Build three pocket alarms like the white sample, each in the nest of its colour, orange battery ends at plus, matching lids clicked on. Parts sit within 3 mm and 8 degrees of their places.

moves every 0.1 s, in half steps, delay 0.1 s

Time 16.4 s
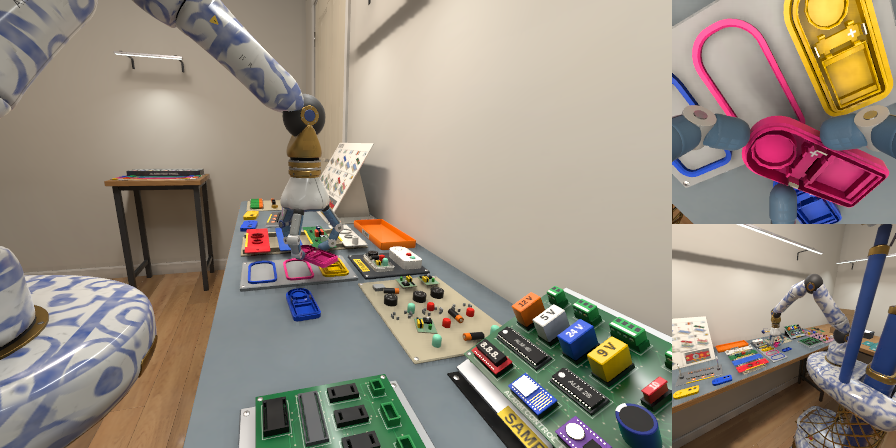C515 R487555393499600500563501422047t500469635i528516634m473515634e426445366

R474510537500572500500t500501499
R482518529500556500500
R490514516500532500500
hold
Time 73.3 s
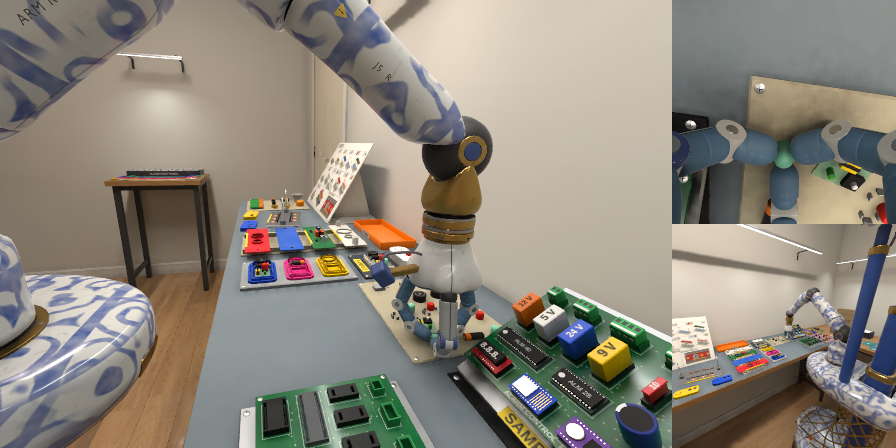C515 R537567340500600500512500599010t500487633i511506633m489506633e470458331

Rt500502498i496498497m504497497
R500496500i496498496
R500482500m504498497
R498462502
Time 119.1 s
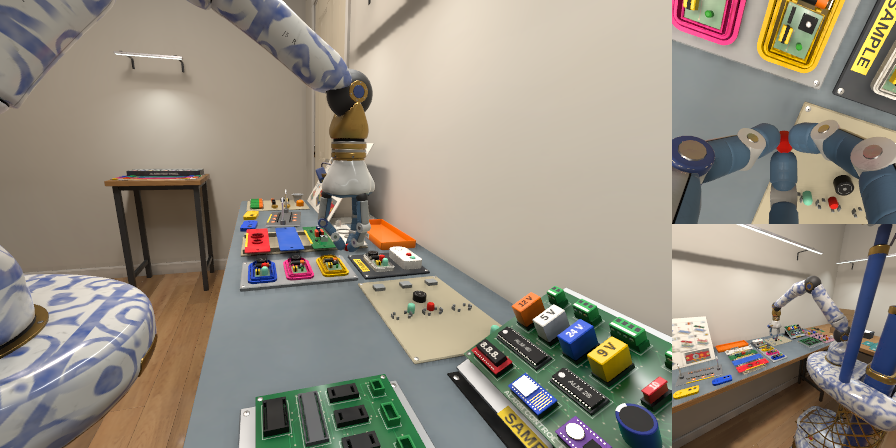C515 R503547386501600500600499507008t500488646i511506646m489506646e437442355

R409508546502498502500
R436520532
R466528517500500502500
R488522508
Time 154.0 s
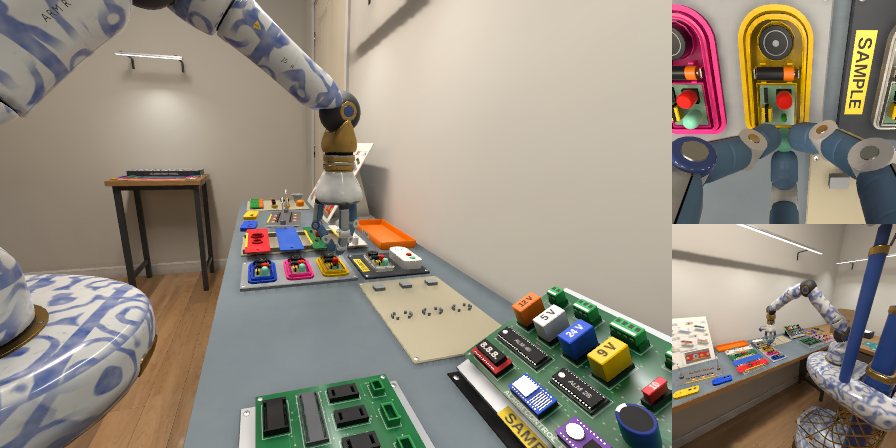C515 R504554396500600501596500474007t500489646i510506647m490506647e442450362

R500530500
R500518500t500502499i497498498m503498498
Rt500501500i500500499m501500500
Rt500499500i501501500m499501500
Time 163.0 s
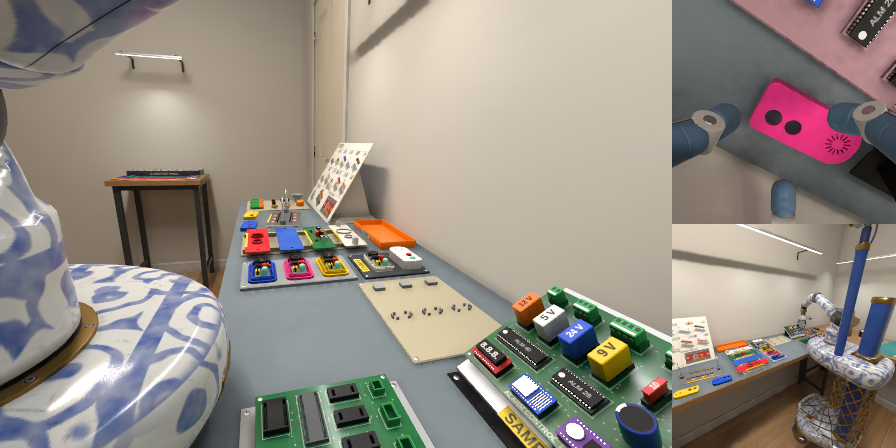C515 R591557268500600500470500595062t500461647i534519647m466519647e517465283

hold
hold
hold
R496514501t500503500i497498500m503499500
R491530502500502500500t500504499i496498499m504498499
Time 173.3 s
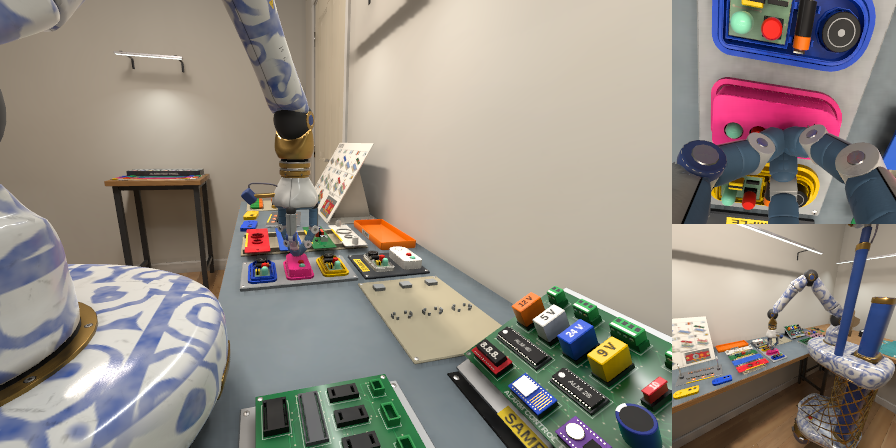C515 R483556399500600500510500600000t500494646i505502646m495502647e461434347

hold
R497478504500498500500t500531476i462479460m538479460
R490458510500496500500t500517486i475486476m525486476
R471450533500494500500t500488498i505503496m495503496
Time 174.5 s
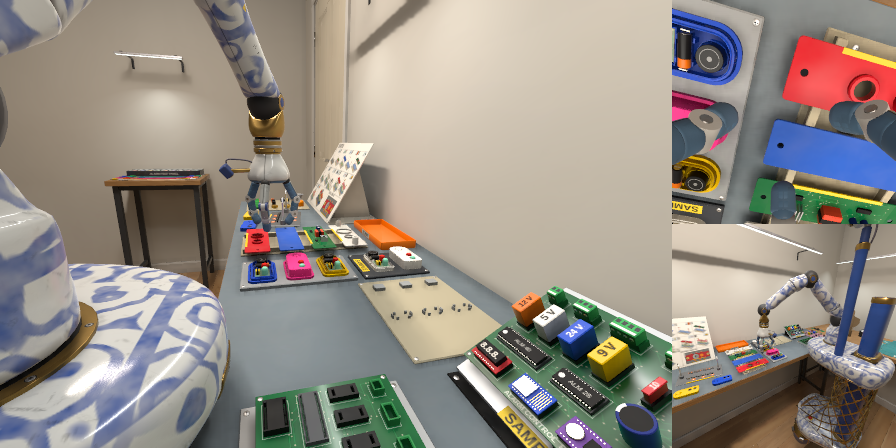C515 R466546418500600500500500600066t500459646i535520647m464520647e452437353

Rt500501500i499500500
hold
B499502500
B498505500
B497509500
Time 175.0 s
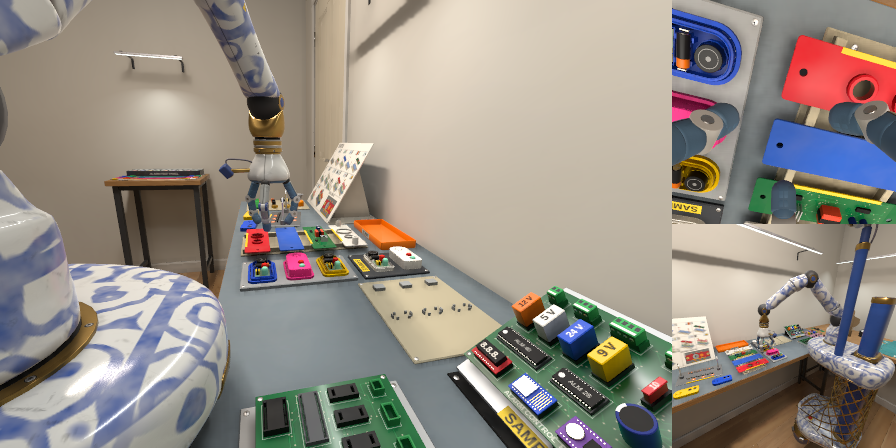C515 R465546419500600500500500600064t500460646i535520647m465520647e452437353

B496512500
B495515500
B494519500
B492522500
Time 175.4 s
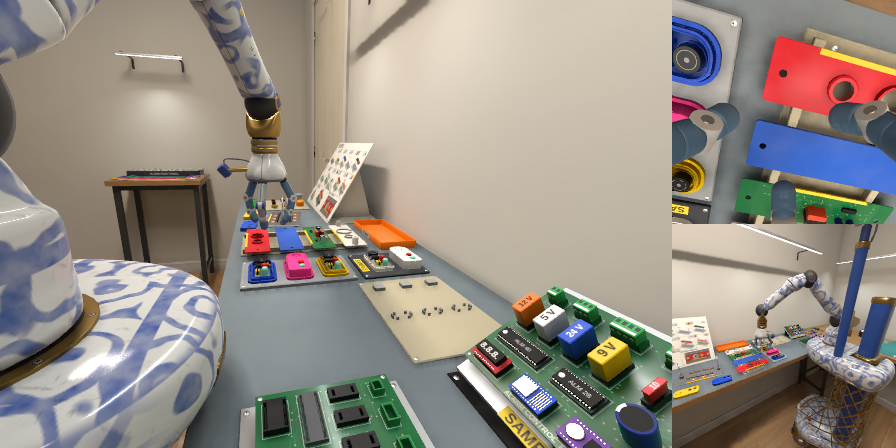C515 R462546424500600500500500600064t500460646i535520647m465520647e448437359

B491525500
B491527499
B490530499
B489532500
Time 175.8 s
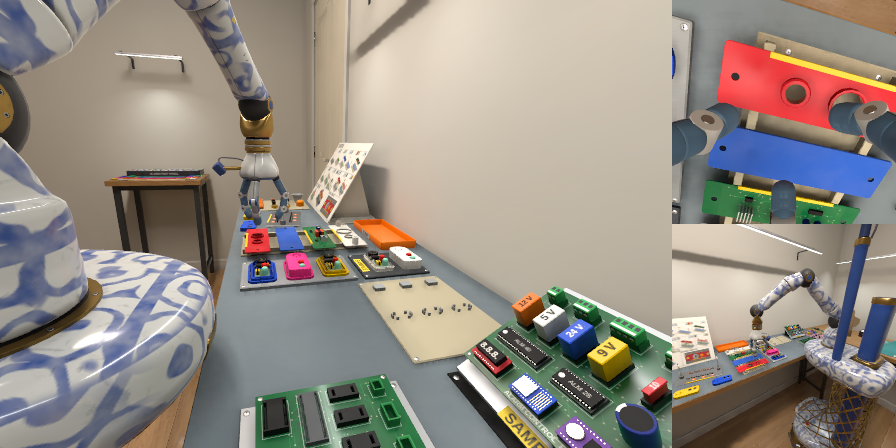C515 R456546434500600500500500600064t500460646i535520647m465520647e441437369

B488534500
B488536500
B488537499
B487538499
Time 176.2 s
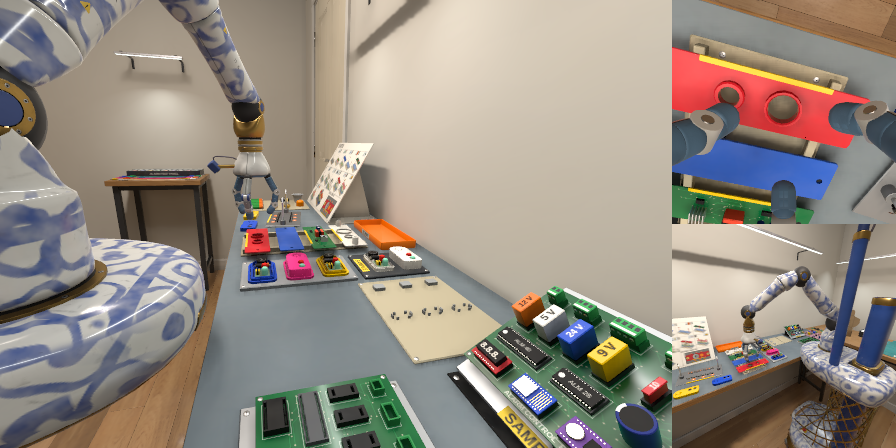C515 R447546447500600500500500600064t500460646i535520647m465520647e433437383

B486539500
B486540500
B487540500
B487539499
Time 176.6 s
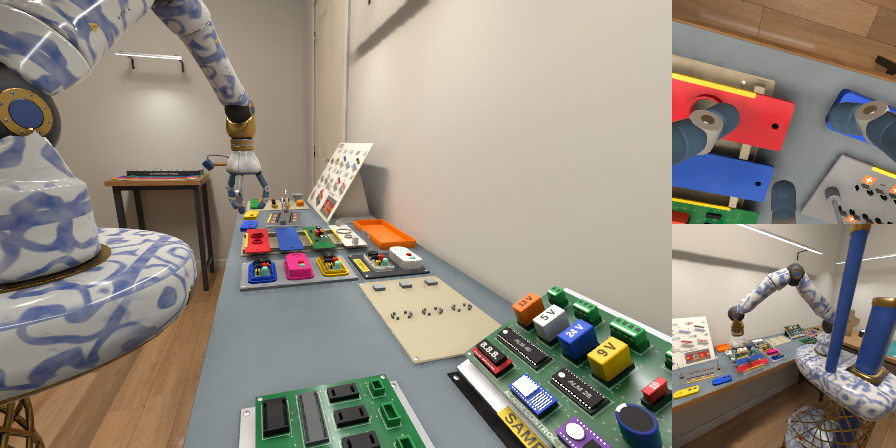C515 R438546462500600500500500600064t500460646i535520647m465520647e423437399

B487538499
B487538500
B487537500
B488535500
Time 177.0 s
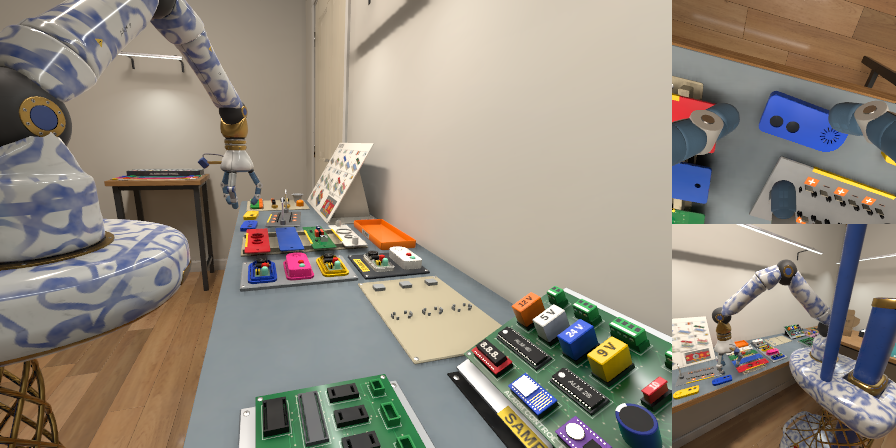C515 R428546477500600500500500600064t500460646i535520647m465520647e414437413

B489533500
B489532500
B490530499
B491527499
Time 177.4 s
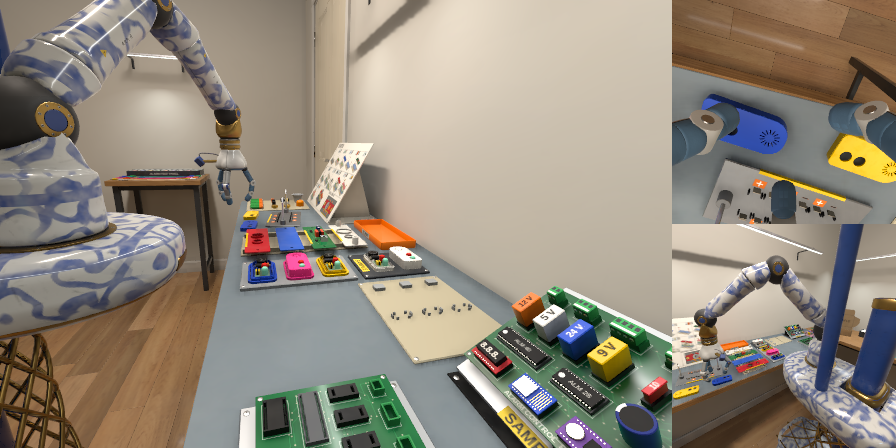C515 R420546490500600500500500600064t500460646i535520647m465520647e406437426

B492524500
B493520500
B494517500
B495514500
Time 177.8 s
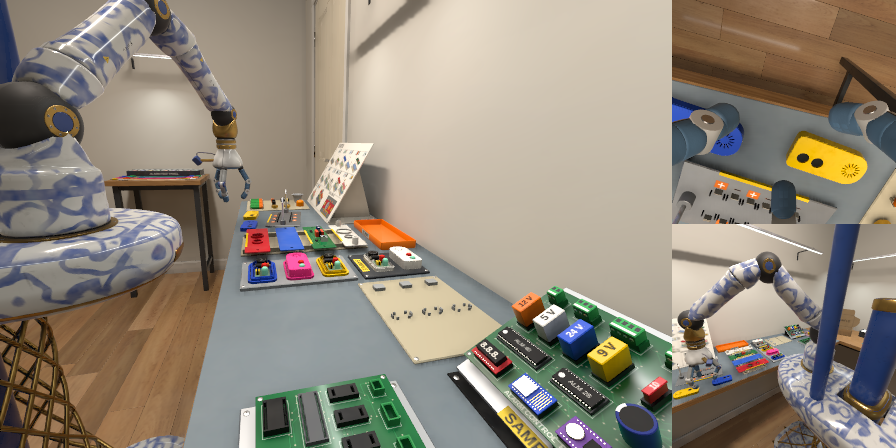C515 R415546499500600500500500600064t500460646i535520647m465520647e401437434

B496512500
B497508500
B499504500
hold
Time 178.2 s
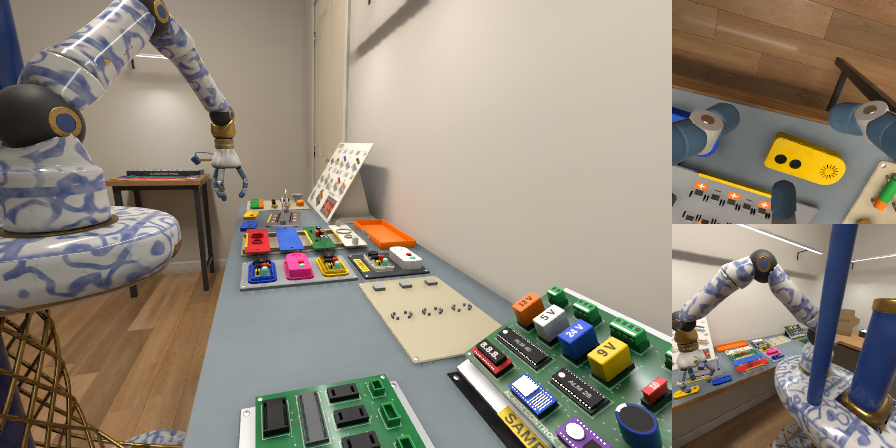C515 R412546503500600500500500600064t500460646i535520647m465520647e398437437

hold
hold
hold
R517496516500496500500
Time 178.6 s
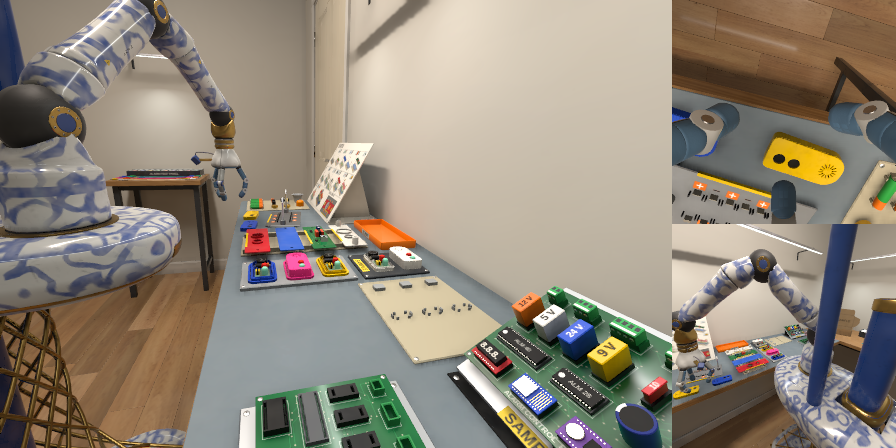C515 R412546503500600500500500600064t500460646i535520647m465520647e399437437

R538496534500494500500
R553518550500488500500
R558542553500484500500
R541554537500488500500
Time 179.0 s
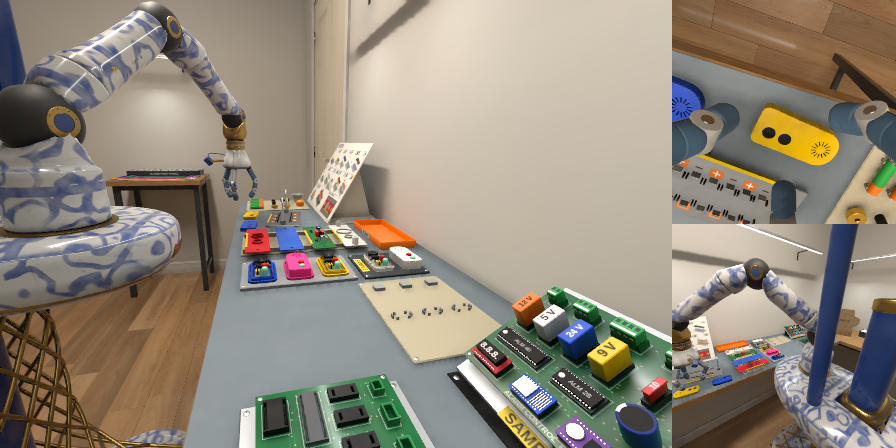C515 R422550512500600499492501600064t500460646i535520647m465520647e405446444

R519550516502492500500
R505530505
hold
R500500500
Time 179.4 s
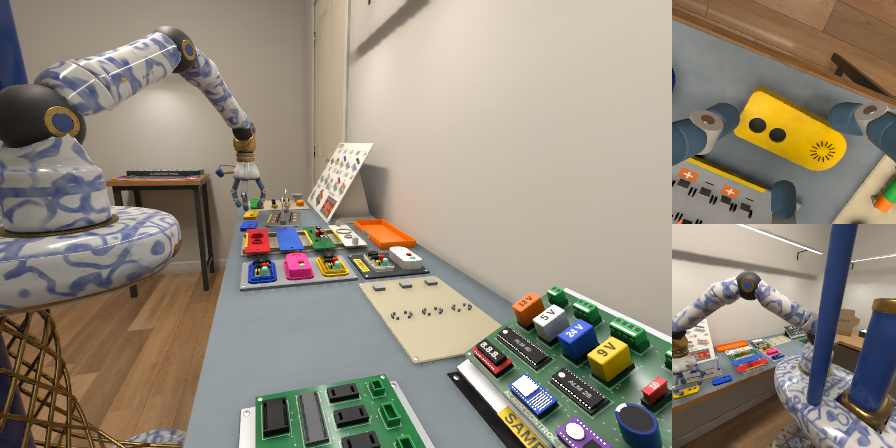C515 R425557514499600500488500599064t500460646i535520647m465520647e407452447

hold
R500502498
R507516493500500498500
R514530491
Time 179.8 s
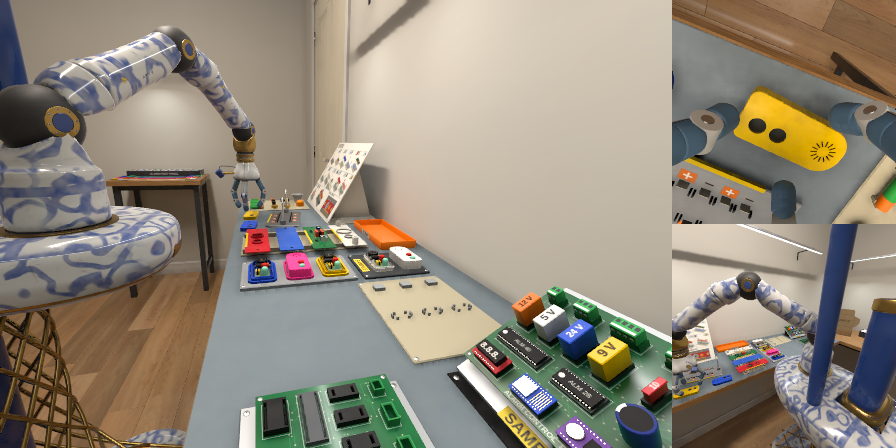C515 R426558514500600500488500599064t500460646i535520647m465520647e407452447

R511536494
R505534497t500502500i497498500m503499500
R500520500t500508500i492495500m508496500
Rt500506500i496497500m505497500
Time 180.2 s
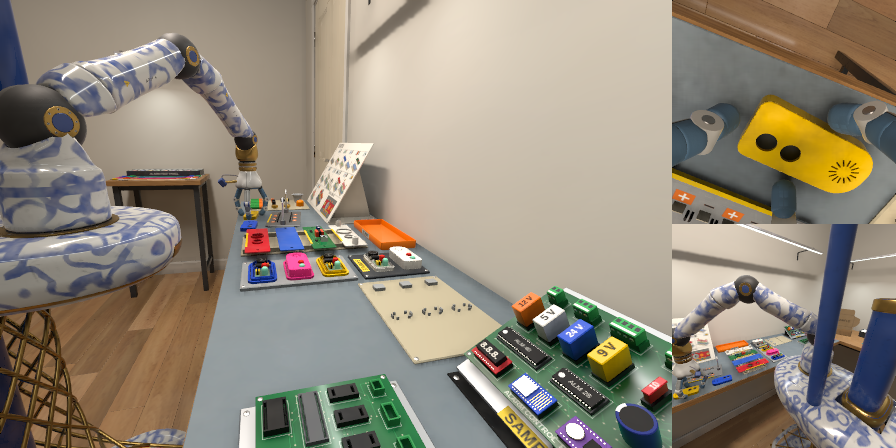C515 R427565513500600500488500599058t500463646i532518647m468519647e409455449

Rt500504499i494497498m506496498
Rt500501500i498499500m502499500
Rt500499500i499500500m501500500
Rt500504499i496498499m504498499
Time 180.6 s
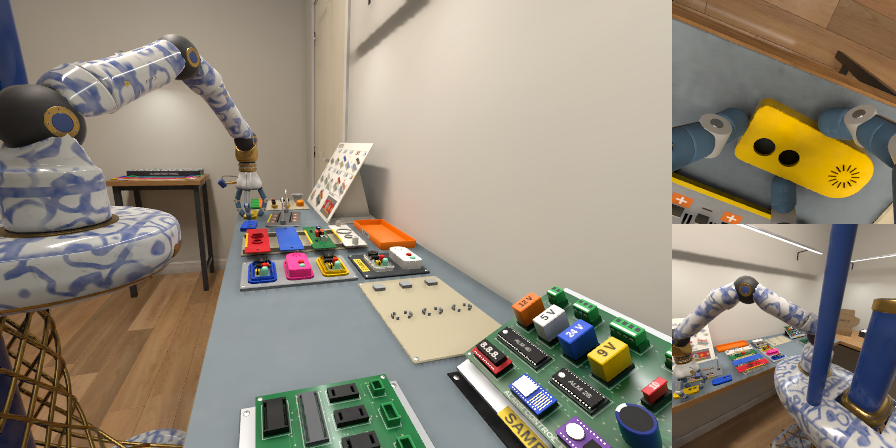C515 R427565513500600500488500599052t500466646i529517647m471517647e409455449

Rt500507498i491495497m510495497
R500496498t500509498i488493496m512493496
R500478498
R501454496
R509422488
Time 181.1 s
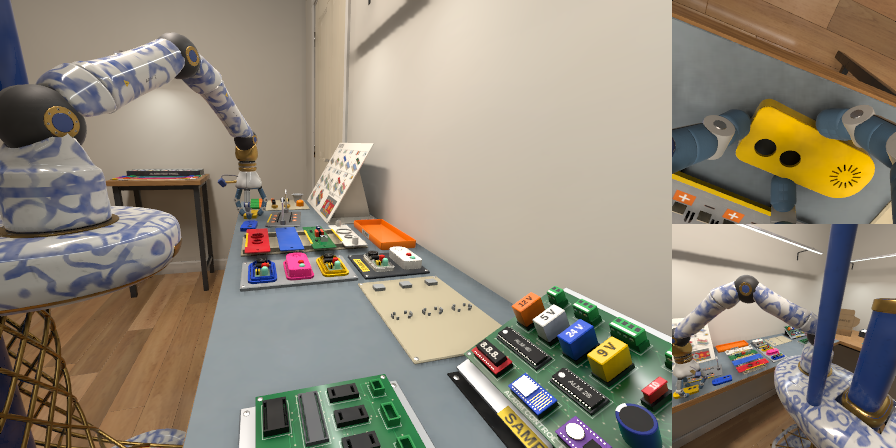C515 R427562513500600500488500599048t500468646i528515646m472515646e408452447

R518400471500498500500
R536400446
R550416427498496500500
R561438411
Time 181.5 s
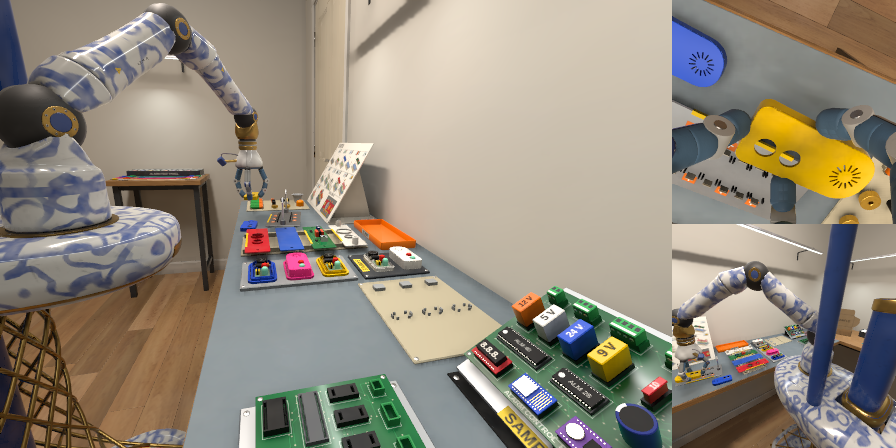C515 R433542505501600501487499599047t500468646i528515646m472515646e409438435

R568456400498496502500
R571474394
R573486395498496500500
R573492395498496500500e513474448
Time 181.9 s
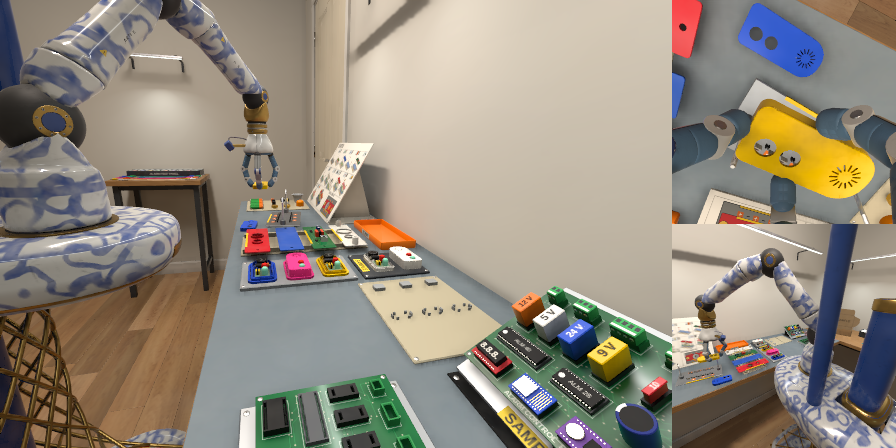C515 R447534483500600501484499599047t500468646i528515646m472515646e414428420

R573496393498496500500m511496497e512478451
R573500393498496500500
R571500392498496500500
R571500394498496500500
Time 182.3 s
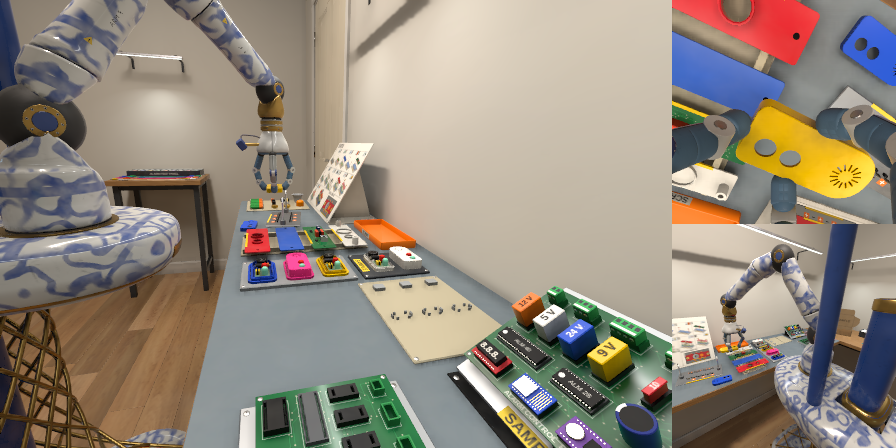C515 R462533460500600501481499598047t500468646i528515646m472516646e417424409

R571500394498496500500
R573498395i488495497
R571500394498496500500
R571502394
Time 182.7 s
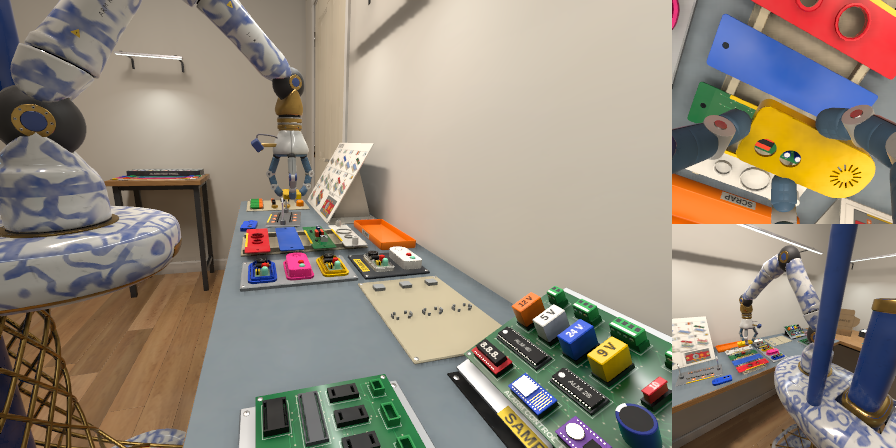C515 R476533440500600501479499598047t500468646i528515646m472516646e421423402

R571504394498496500500
R571514396
R568530400500498498500
R559554414500498498500
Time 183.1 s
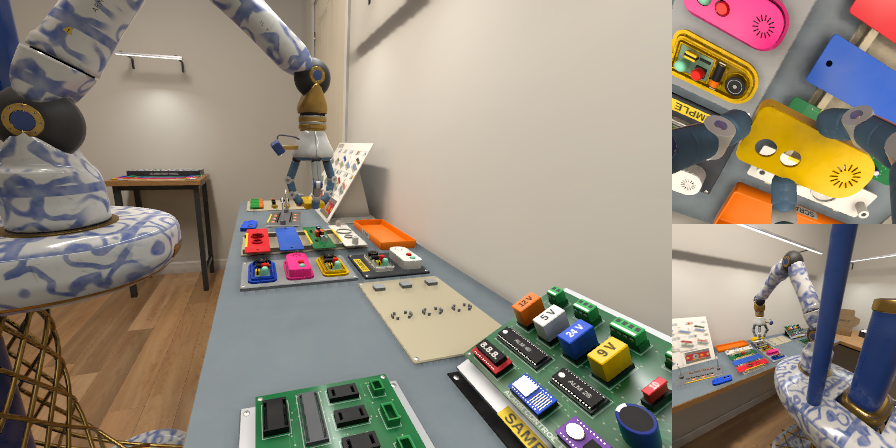C515 R493536414500600500476500597047t500469646i528516647m472516646e431427393

R545574432498498500500
R529572461498498498500
R511556484e529526508
R501528496e512514511
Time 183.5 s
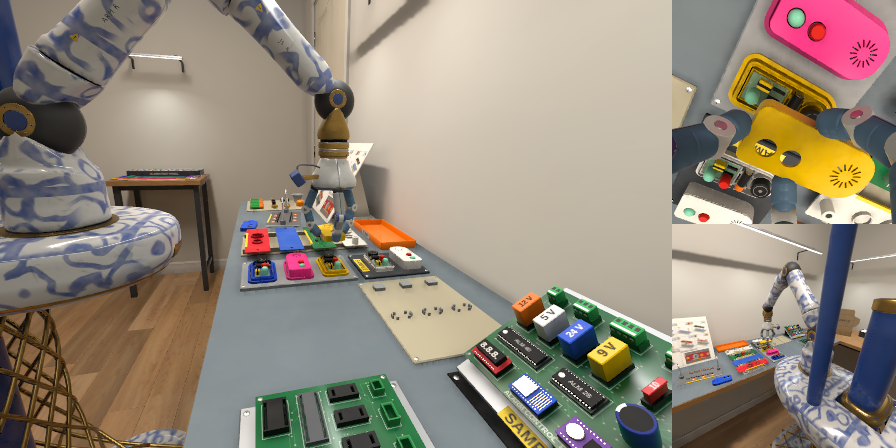C515 R502550402500600500474499597047t500469646i528516647m472516646e441434391

R500508502
hold
hold
R500508488
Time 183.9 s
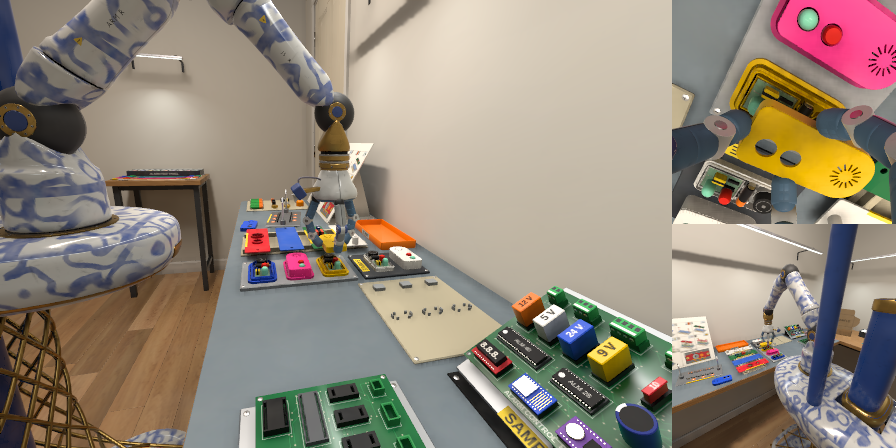C515 R502552402501600500474500597047t500469646i528516647m472516646e442435391

R503520476
R502532480
R502536492
R498530498
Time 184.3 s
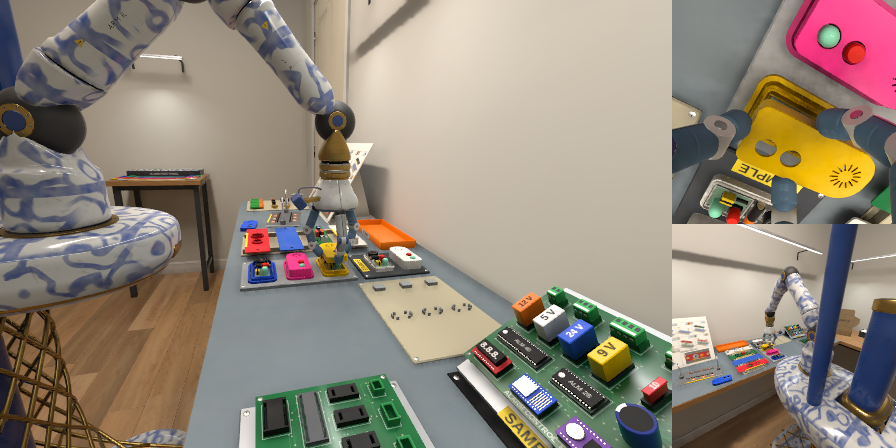C515 R502558398500600500474500597047t500469646i528516647m472516646e445438390

R500518500500502500500t500505499i491496497m509497498
R500508500t500502499i497499499m503499499
R500502500t500499500i501500500m499500500
Rt500499500i501501500m499501500
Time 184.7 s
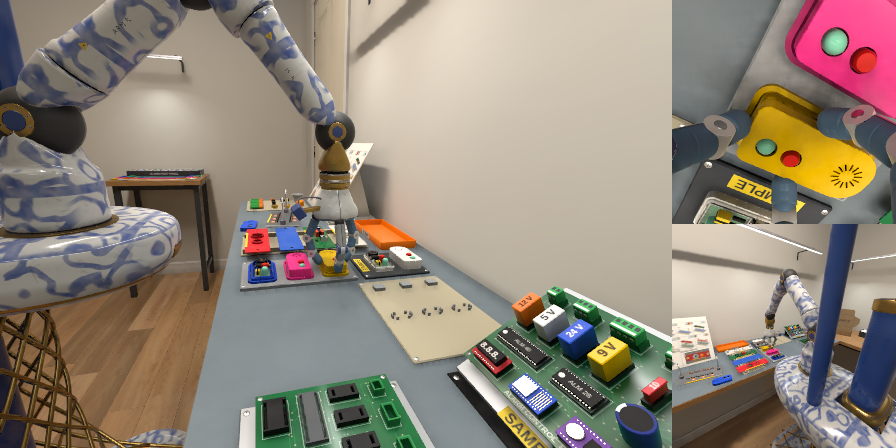C515 R502561398500600500475500597051t500467646i530516647m471517646e446439390

Rt500498500i501501500m498501500
Rt500497500i502501500m498501500
Rt500497500i502502500m498501500
hold
R500498500m499501500
R500488500t500499500
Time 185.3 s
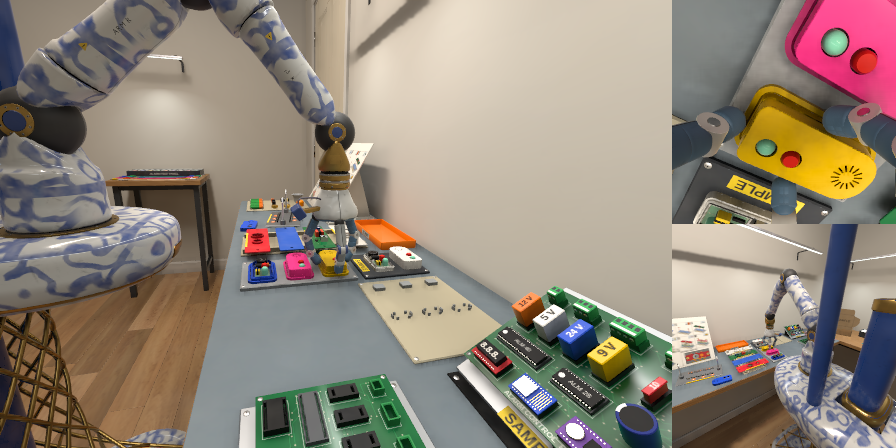C515 R502561398500600500475500597056t500464646i532518647m469518647e446439390

R500478500
R500476500m499500500
R500480500t500502501i497498500m502498500
R500488502500504500500t500504500i495497500m504497500
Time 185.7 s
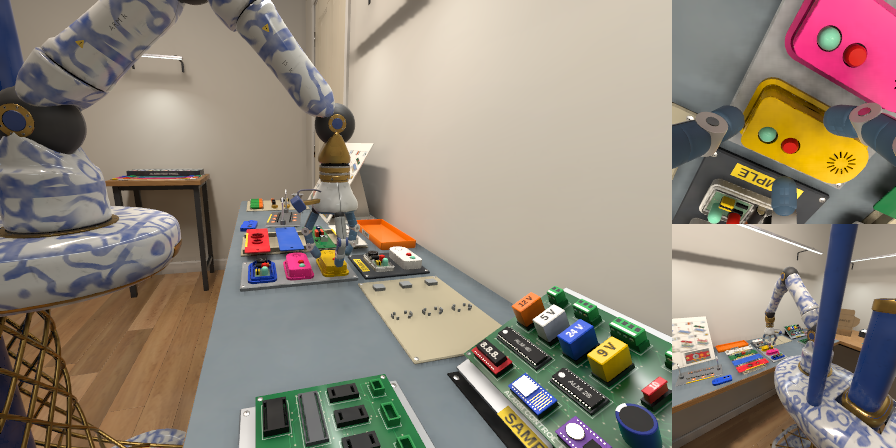C515 R502556398501600500475500597057t500464646i531518647m469518647e444437390

R497494505500508500500t500504500
R496498509500510500500t500505500i495497500m504498500
R496500509500512502500t500505500i495497500m504498500
R498500510500514502500t500505500i495497500m504498500
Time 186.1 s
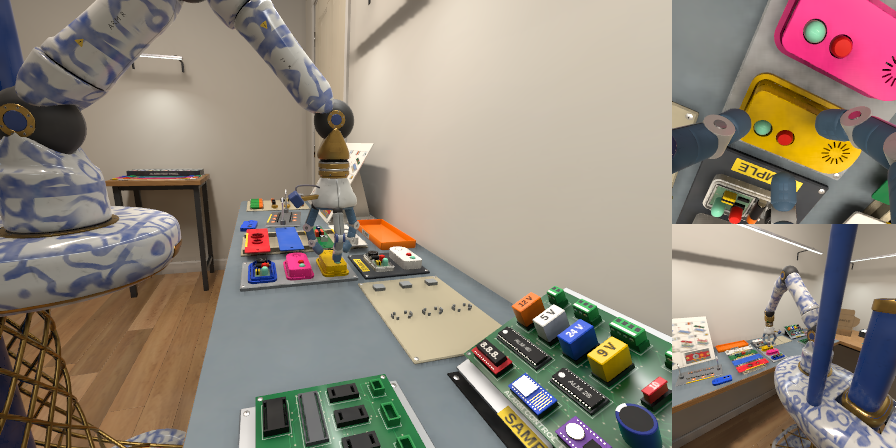C515 R501556400500600500482500598044t500470647i525515647m473515647e443436391

R498500508500514500500t500505500i495497500m504498500
R496500507500514500500t500505500i495497500m504498500
R496500507500516500500t500505500i495497500m504498500
R498500508500516500500t500505500i495497500m504498500
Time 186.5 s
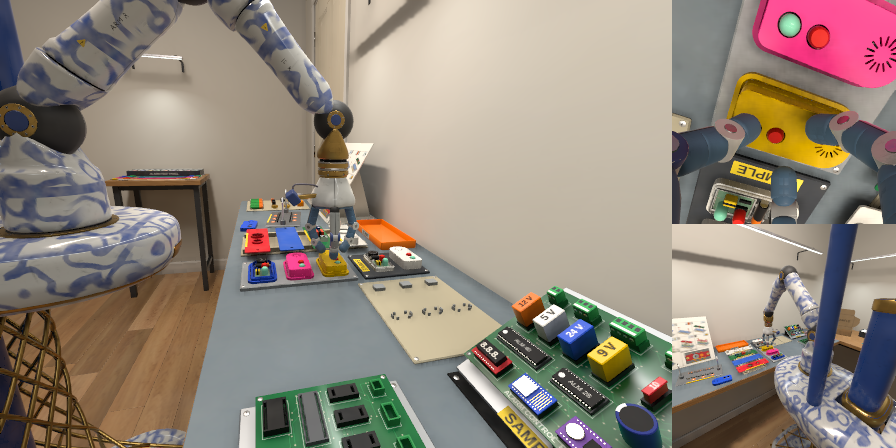C515 R501556402500600500494500600032t500476646i519511647m478513647e443436393

R498500510500514500500t500505500i495497500m504498500
R496500509500514500500t500505500i495497500m504498500
R496500507500514500500t500505500i495497500m504497500
R496500507500512500500t500505500i495497500m504497500
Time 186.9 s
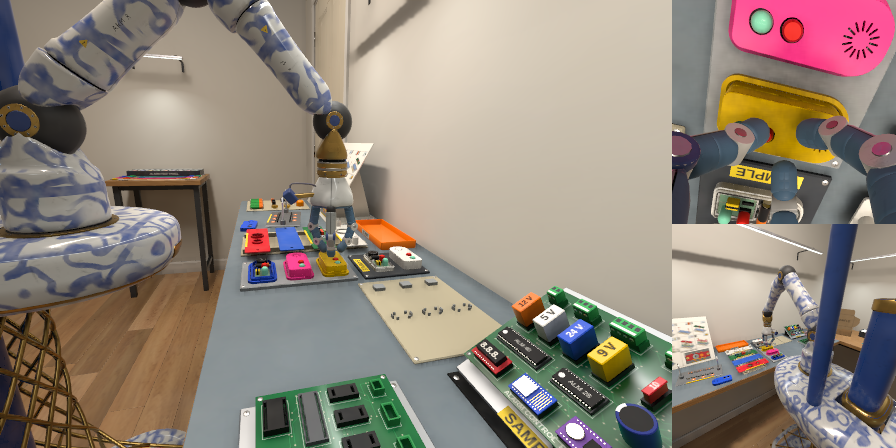C515 R500556403500600500504500600020t500482646i514508647m483510647e442436395

R496500507500508500500t500505500i495497499m504497500
R499498506500504500500t500505500i495497499m505498500
Rt500505500i495497500m505498500
Rt500505500m505498500
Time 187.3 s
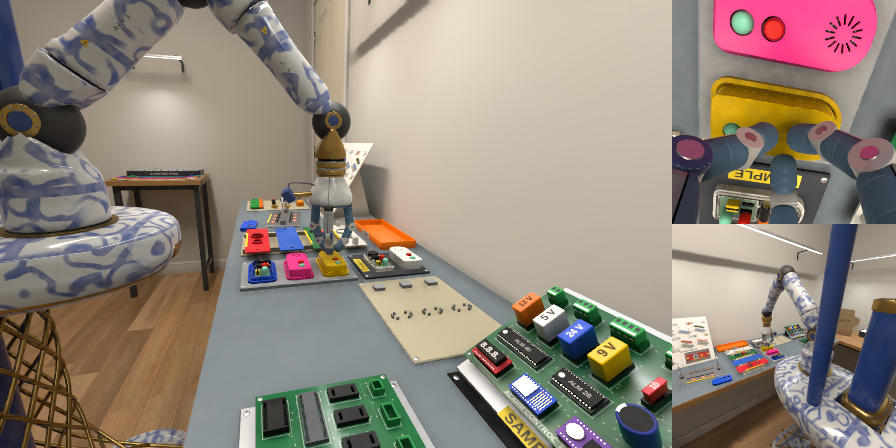C515 R500556405500600500509500600008t500488647i508505647m488507647e442436396

Rt500505500i496497500m505497500
R500502500t500505500i496498500m505497500
R500508500t500505500m505497500
R498514498m505497500
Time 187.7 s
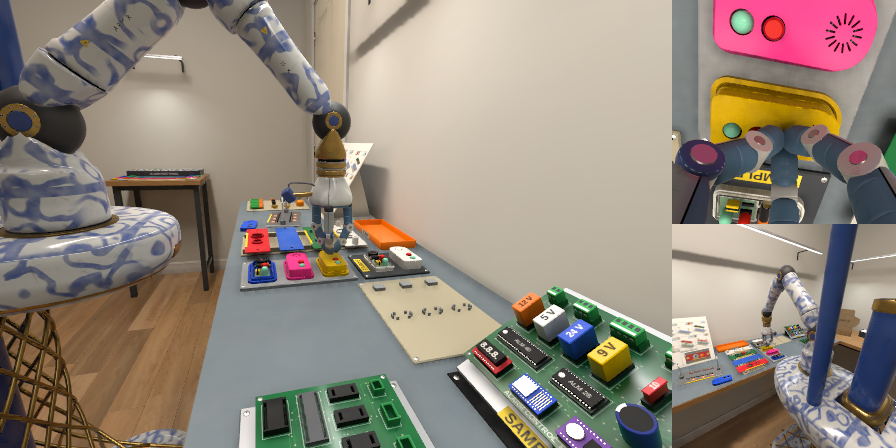C515 R500556405500600500508500600000t500493648i506504648m492505648e442437396

R498518498t500505498i493495496m506496497
R500518500i494496496
R500524500i495496497m505497497
R502528500t500517490i479487485m520488486
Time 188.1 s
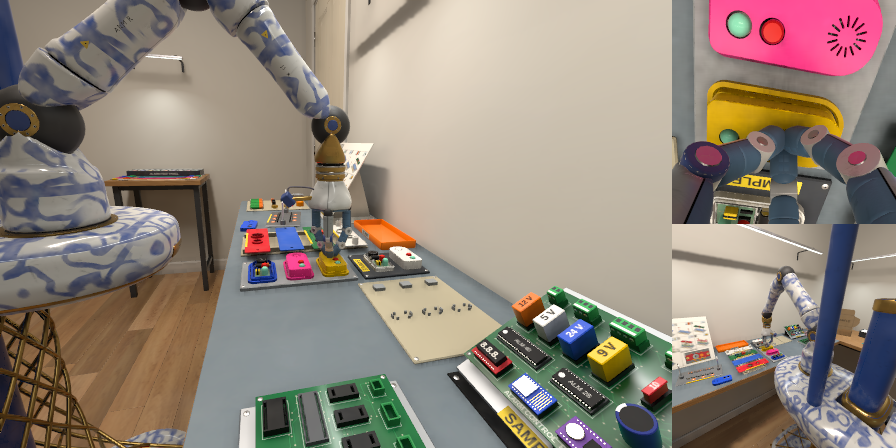C515 R500558405500600500508500600000t500493647i506504647m493504647e443437396

R502528500t500529480i466480469m533481470
R502524500t500534473i461477457m539478458
R502512500i462477458m538478459
R502498500i462477459
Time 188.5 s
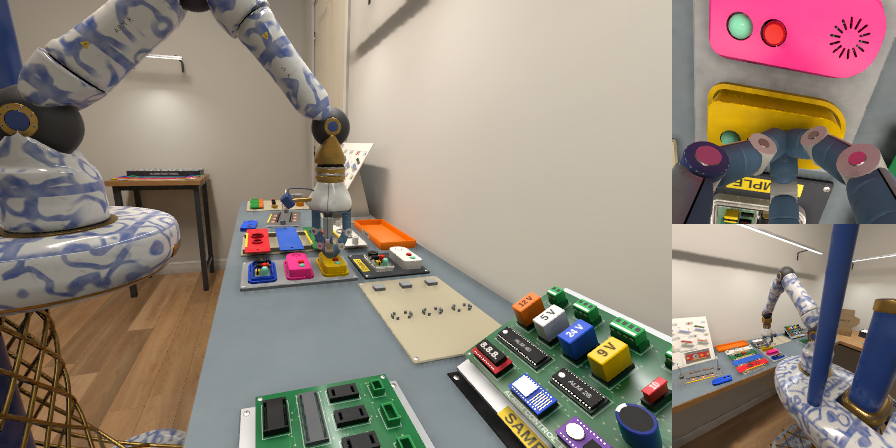C515 R500558404500600500508500600000t500495646i504504646m494503646e443438396

R500488500
R500482500
R500486500m538478460
hold
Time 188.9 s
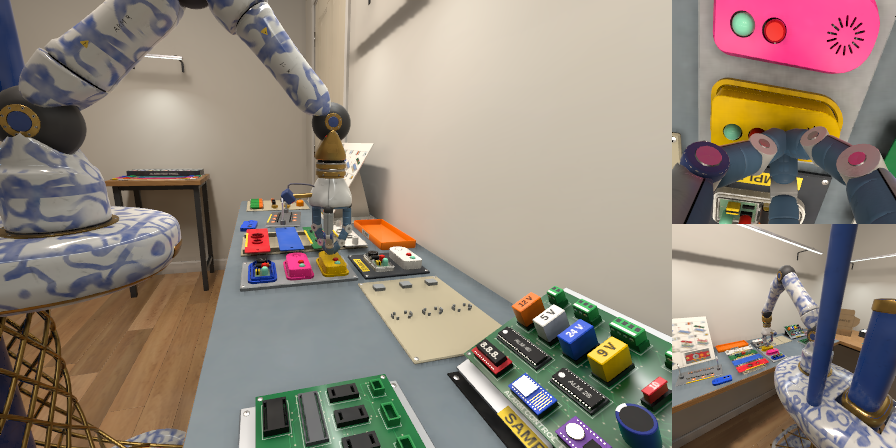C515 R500556404500600500508500600000t500495646i504504646m494503646e442436395

hold
hold
R495478505t500532475i463477460m537479461
R487458514t500517485i476485476m524486476
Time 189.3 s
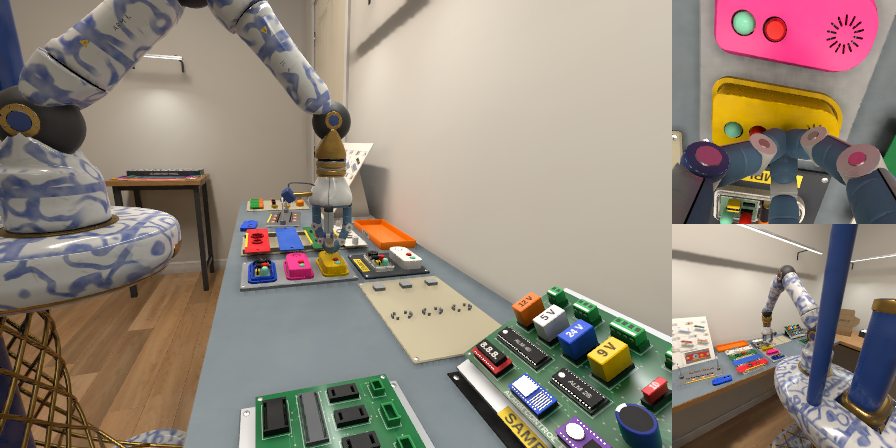C515 R500554405500600500508500600000t500495646i504504646m494503646e441435395

R471452531502498498500t500488498i505502496m495502496
R458462546502496500500t500471500i529516500m472515500
R450476555500494500500t500467502i531519502m470518502
R447490558t500475502i526515503
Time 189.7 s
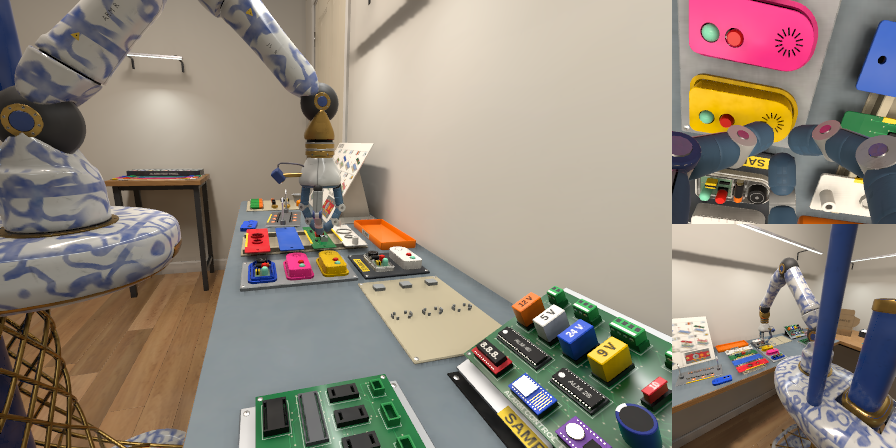C515 R492546414501600500506500600041t500470646i524514646m475513646e432429397

R447496560500496502500i512507501m489507501
R446500562500494502500i504502500e472490529
R446500562500494500500e472490529
R445500560500494500500e473492523
